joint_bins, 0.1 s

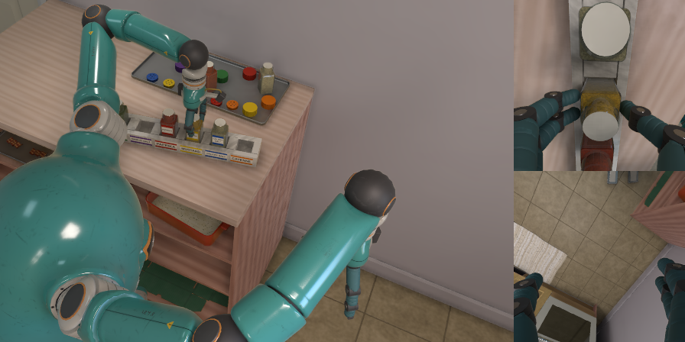R joints 158 72 -104 80 -56 105 129, 510 -252 1150, 0 0 -100, 0 100 0, 126, tips 0 -75 146, 12 74 147, -12 74 147. L joints 137 118 -93 137 -68 94 -66, 321 348 964, -1 0 -100, -39 -92 0, 44, tips 0 31 145, 12 -30 146, -12 -29 146. Torso joints 384. Base. Camera 213 -650 1947, 19 62 -76, 98 -20 8

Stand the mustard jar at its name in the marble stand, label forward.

128 128 128 128 128 128 128 255 128 128 128 128 128 128 128 128 128 130 127 132 126 132 132 128 111 128 128 128 128 128 128 128 128 128 128 128 128 128
